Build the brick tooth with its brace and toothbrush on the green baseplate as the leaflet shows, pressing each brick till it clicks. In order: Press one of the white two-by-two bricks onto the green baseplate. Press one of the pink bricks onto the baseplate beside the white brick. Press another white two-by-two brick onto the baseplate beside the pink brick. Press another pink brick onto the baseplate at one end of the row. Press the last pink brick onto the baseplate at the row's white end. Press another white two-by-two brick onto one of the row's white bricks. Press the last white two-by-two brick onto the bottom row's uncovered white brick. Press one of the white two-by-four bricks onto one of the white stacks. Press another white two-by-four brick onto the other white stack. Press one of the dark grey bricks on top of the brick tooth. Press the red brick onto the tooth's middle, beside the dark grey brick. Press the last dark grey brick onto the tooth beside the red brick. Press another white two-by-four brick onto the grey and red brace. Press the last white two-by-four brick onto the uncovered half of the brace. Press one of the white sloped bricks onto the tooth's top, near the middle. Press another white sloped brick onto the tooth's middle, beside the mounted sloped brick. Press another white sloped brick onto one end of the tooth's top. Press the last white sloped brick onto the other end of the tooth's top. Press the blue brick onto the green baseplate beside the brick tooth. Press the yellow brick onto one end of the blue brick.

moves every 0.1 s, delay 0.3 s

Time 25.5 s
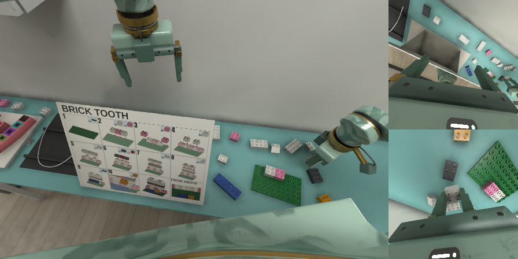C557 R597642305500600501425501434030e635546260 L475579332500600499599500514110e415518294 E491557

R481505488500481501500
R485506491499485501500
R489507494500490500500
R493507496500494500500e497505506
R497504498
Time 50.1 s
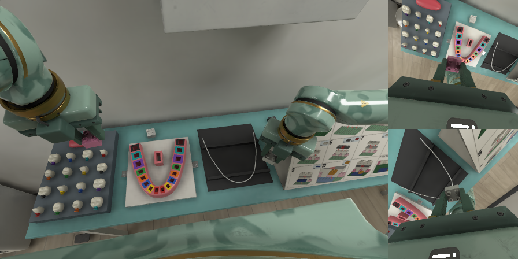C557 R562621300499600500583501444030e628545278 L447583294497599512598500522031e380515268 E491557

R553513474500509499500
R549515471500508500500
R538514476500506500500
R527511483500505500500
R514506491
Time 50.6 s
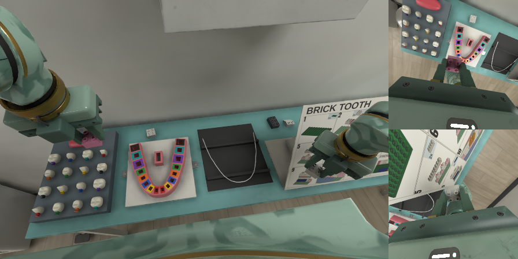C557 R587623290500600500574500432030e637539252 L447583294497599512598500522031e380515268 E491557

R505502497
hold
hold
hold
hold
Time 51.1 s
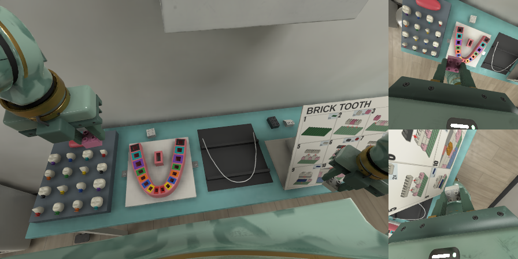C557 R597627284500600500570501428030e638534238 L447583294497599512598500522031e380515268 E491557

hold
B500498500
B500495499
B500491499
B500488499
B500486499
B500483498
B500480498
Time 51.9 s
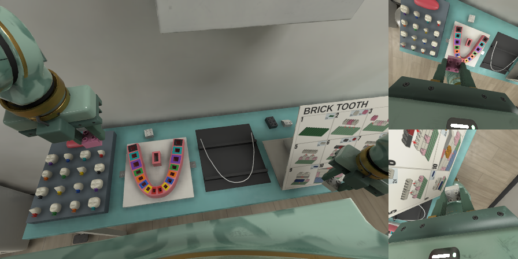C557 R597627284500600500570500428030e638534238 L447583294497599512598500522031e380515268 E491557

B500477498
B499475497
B499472497
B500470497
B500467497
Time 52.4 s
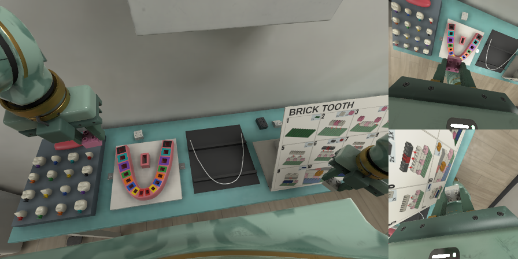C557 R597627284500600500570500428030e638534238 L447583294497599512598500522031e380515268 E491557

B499464496
B499462496
B500459496
B500458495
R500500500 B499456495
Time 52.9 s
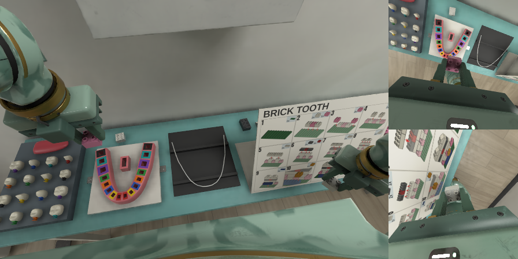C557 R597627284500600500570500428030e636534238 L447583294497599512598500522031e378515267 E491557

B499454495
B499453495
B499450495
B500449495
B500448495
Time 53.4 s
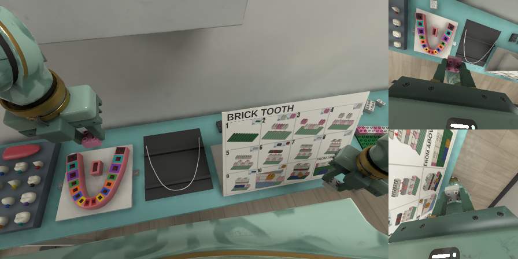C557 R597627284500600500570501428030e638534239 L447583294497599512598500522031e380515268 E491557

B499446494
B499445494
B499445494
B499443494
B499443494
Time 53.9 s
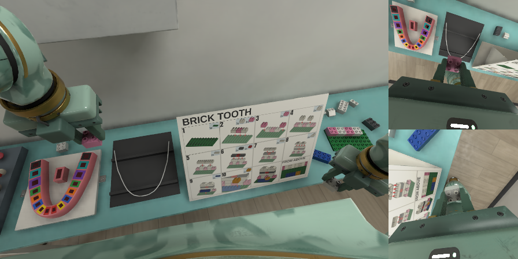C557 R597627284500600500570501428030e638534238 L447583294497599512598500522031e380515268 E491557

B499442494
B499442494
B499441494
B499441494
B499441494
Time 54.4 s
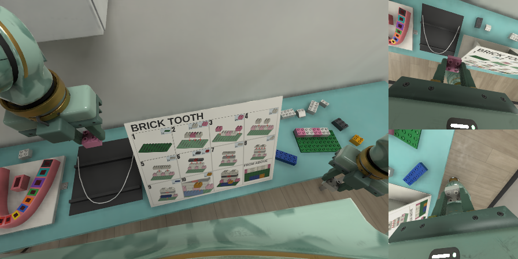C557 R597627284500600500570501428030e638534238 L447583294497599512598500522031e380515268 E491557

B499441494
B499442494
B500443494
B500443494
B499443494
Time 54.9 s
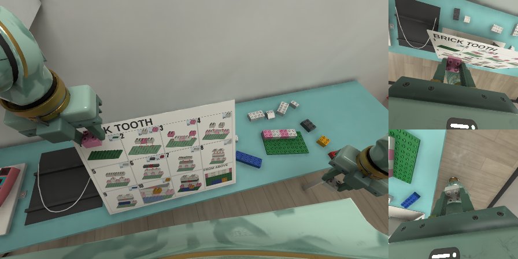C557 R597627284500600500570501428030e638534238 L447583294497599512598500522031e380515268 E491557

B499444494
B499446494
B499447494
B499449495
B499450495
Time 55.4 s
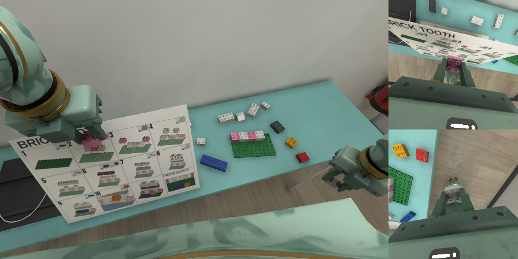C557 R597627284500600500570501428030e638534238 L447583294497599512597500522031e380515268 E491557

B499451495
B500453495
B500455495
B499457496
B499459496
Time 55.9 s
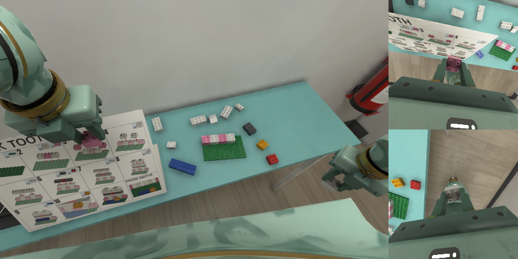C557 R597627284500600500570501428030e638534239 L447582294497599512597500522031e380515268 E491557

B500462496
B500464496
B499467496
B499468497
B500471497
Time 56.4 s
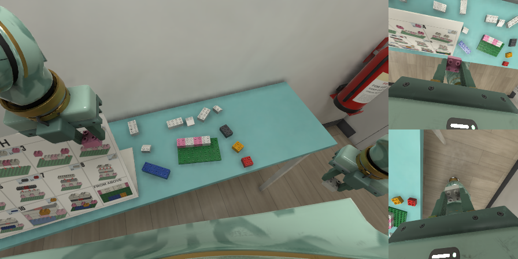C557 R597627284499600500570501428030e637534238 L447583294497599512597500522031e380515268 E491557

B500474497
B500477497
B500479498
B500482498
B500484499
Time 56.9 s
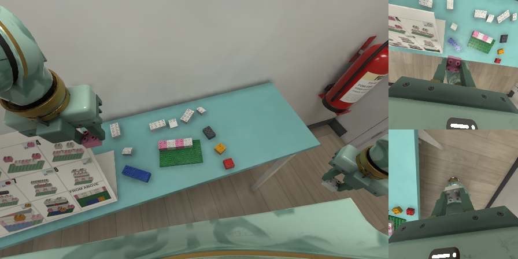C557 R597627284500600500570501428030e638534238 L447583294497599512598500522031e380515268 E491557

B500488499
B500490499
B499494499
B499497500
hold
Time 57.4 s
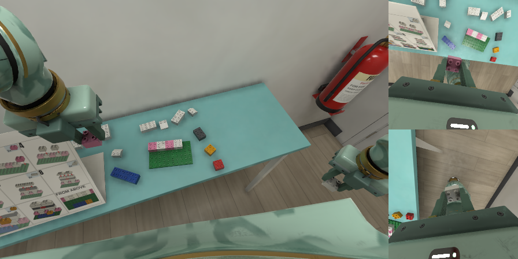C557 R597627284500600500570501428030e638534238 L447583294497599512597500522031e380515268 E491557

hold
hold
hold
hold
L507510506500508500500
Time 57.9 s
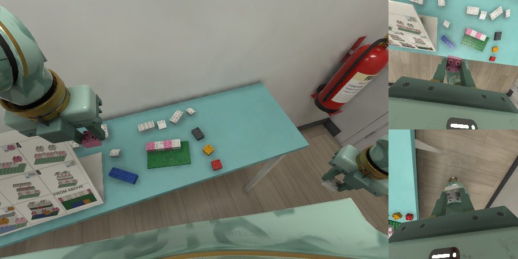C557 R597627284500600500570500428030e638534238 L447583294497599512598500522031e380515268 E491557

L516521513500517500500
L524533520500526500500
L529539524500531500500
L532543525500534500500
L532544526501534500500
L532544526501535499500
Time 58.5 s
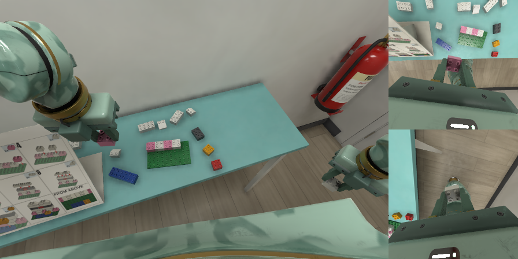C557 R597627284500600500570500428030e638534238 L454593300500599512600500495031e387526278 E491557

L532543526501536499500
L533542526501536500500
L533543526501536500500
L532542525501534500500
L529541523501532499500
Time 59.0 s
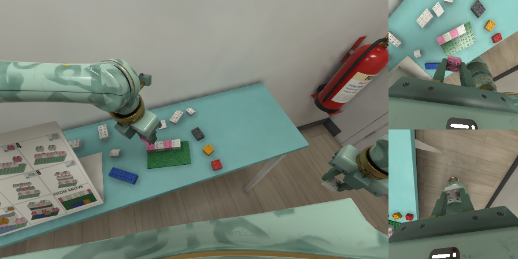C557 R597627284500600500570500428030e638534238 L469613312507599509582500442031e398543288 E491557

L525538520501528500500
L521533517501524500500
L517528514501519500500
L513523510501514499500
L508517506501509499500
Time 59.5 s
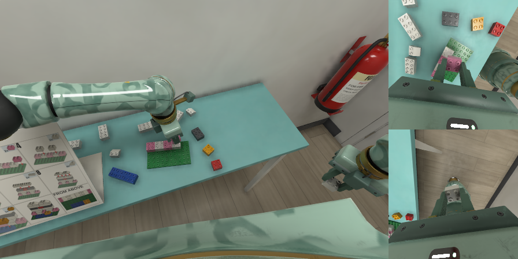C557 R597627284500600500570500428030e638534238 L486637325511599503531500405031e419563293 E491557

L503511503500505500500
L501505501
hold
hold
hold
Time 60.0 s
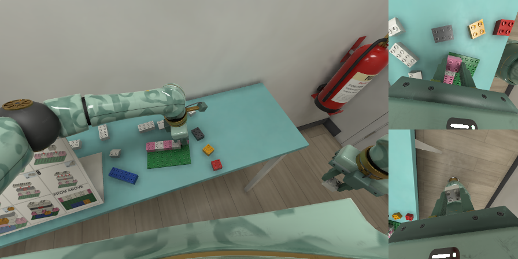C557 R597627284500600500570501428030e638534238 L491646329512599501513500401031e426569293 E491557

L500502500500501500500
L500505499500502500500
L500509499
L499511499
L499511499
L499508499
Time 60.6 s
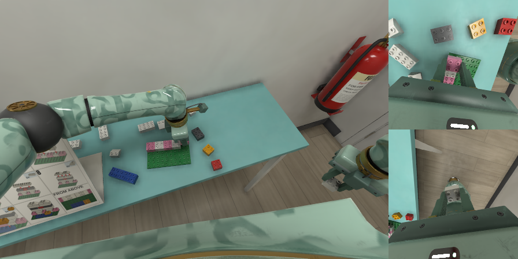C557 R597627284500600500570501428030e638534238 L491648329511599501511500401031e427570292 E491557

L499505500
L499505500
L500509500
L500512499
L500514499
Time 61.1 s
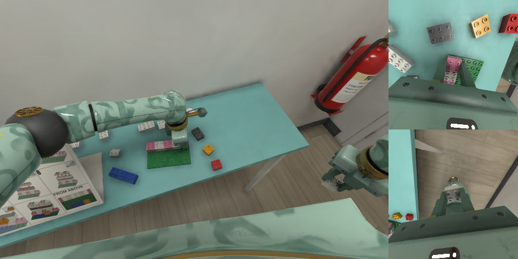C557 R597627284500600500570501428030e638534238 L491652329512599501511500401031e428572291 E491557

L500513499
L500509499
L500506499
L500505499
hold
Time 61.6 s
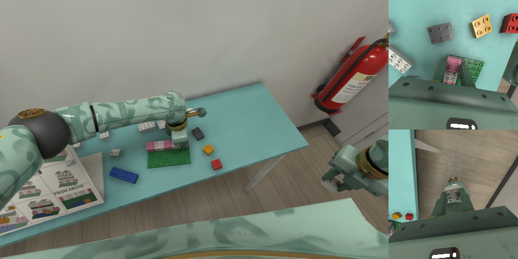C557 R597627284500600501570501428030e638534239 L491653330512599501511500401031e428572292 E491557

hold
L500501499
L500497499
L499496499
hold
hold
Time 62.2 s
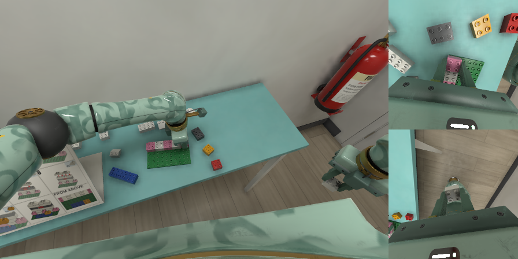C557 R597627284500600500570501428030e638534238 L491652329512599501511500401031e428572291 E491557

L500501500
L500502500
L500504500
L500508500
L500511500
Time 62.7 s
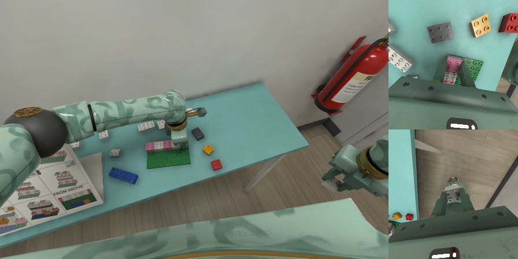C557 R597627284500600500570501428030e638534238 L491652329512599501511500401031e428572291 E491557

L499513500
L499508500
L499504500
L499501500
L499500500
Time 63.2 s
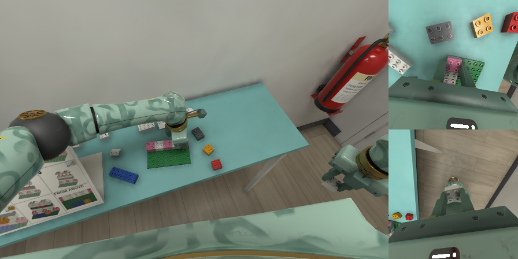C557 R597627284500600501570501428030e638534239 L491654330512599501511500401031e428573292 E491557

hold
hold
L500500500500500500518
hold
hold
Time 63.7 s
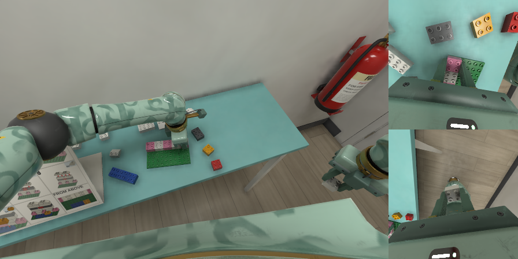C557 R597627284500600500570501428030e638534238 L491654329512599501511500401031e428573291 E491557

L500500499
R492499502500501500500 L499491499
R478499508500504500500 L499476499500499500500
R464500514500506500500 L489466493500494500500
R453502518500507500500 L472465481500485501500
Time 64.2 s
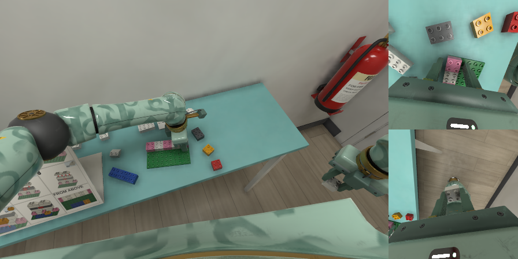C557 R597627284500600500569501428030e638534238 L491654329512599501511500401049e428573291 E491557

R447503520500508500500 L458467472500478502500
R445504520500509500500 L453470468499475501500
R446505520500509500500 L453472466498475501500
R446506520500509500500e467521561 L452473466498474501500
R446506520501509501500e462517556 L452473465498474502500
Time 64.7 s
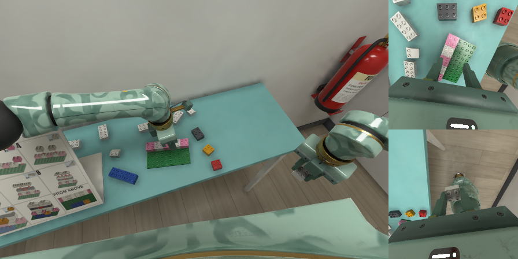C557 R572629294500600500559500419030e633545267 L476635319510599505538501408049e406561289 E491557

R446506520501509501500e458518549 L451474465498474502500
R446506520500509501500 L451474465498474501500
R447506519500508501500 L450475466498474501500
R447506520501508500500 L449476467498473501500
R446507520501509500500 L448476469498472501500
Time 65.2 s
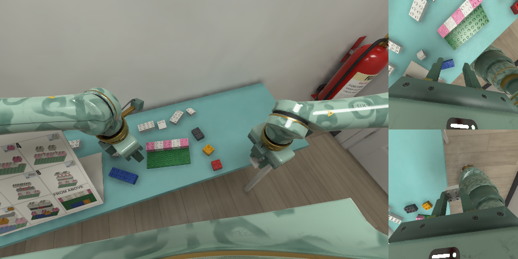C557 R544632305500600500544500410030e612556296 L451621301505600507576500435049e382549274 E491557

R447508520500509501500 L446483471497472501500
R446509520500509501500 L443494470497470501500
R448509520501509501500 L443504468497470501500
R447509520501509501500 L444508465498470501500
R449510520501508501500 L446509462498471500500
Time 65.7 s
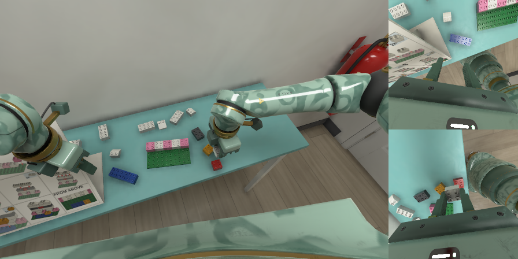C557 R516637315500600499529499404030e585564310 L424611286501600505598500479049e365541243 E491557

R453511519501507501500 L449509458498472500500
R459511517501507501500 L452508455498473500500e510495428
R467510514501506501500 L455508453498474500500e517496431
R477509510501504500500 L460508458498478500500e519496443
R487508506 L468508468499482500500e516495461
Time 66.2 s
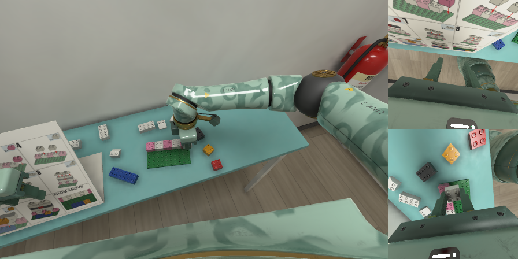C557 R490642325500600500515500401030e559569312 L397616266500600502595499530049e364538205 E491557

R494507504500501501500 L480506480499488500500e510497480
L491503492e504499492
Le501502498
hold
L501499500
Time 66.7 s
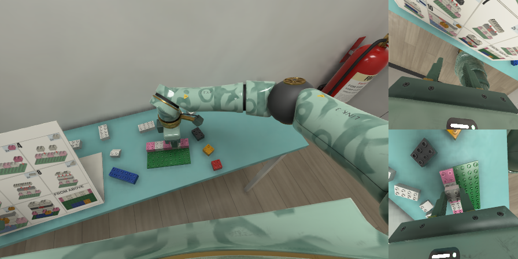C557 R483646328499600500511500401030e550571310 L383620253500600501583499555049e371537186 E491557

R501500501
R503502503500499500500
R503503504
R502503503
R500503500
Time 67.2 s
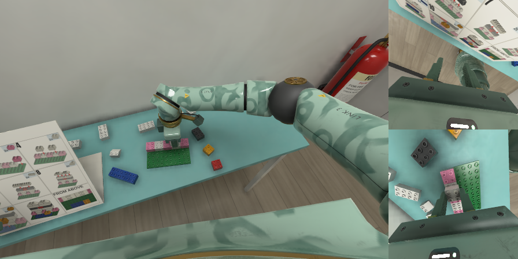C557 R483646329499600500511500401030e551571311 L383619252500600501584500555049e371537186 E491557

R500504499
R500507500501500500500
R500510500
R500511500
R500510500
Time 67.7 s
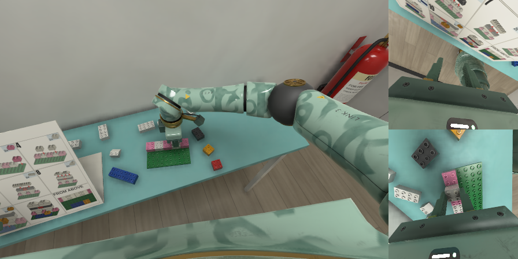C557 R484648329499600500512501401030e550572310 L383619252500600500584500555049e371537186 E491557

R501507500
R501503500
R501501500
hold
hold
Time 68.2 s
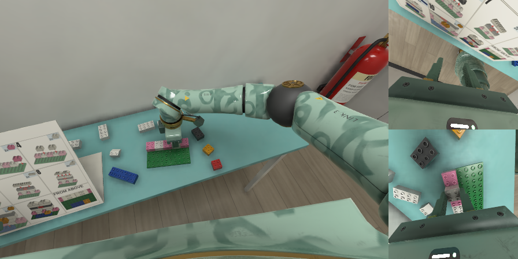C557 R483648330499600501512501401030e550572310 L383619252500600500584500555049e371537186 E491557

R500501500500500500518
hold
hold
hold
R501497499
R501485500
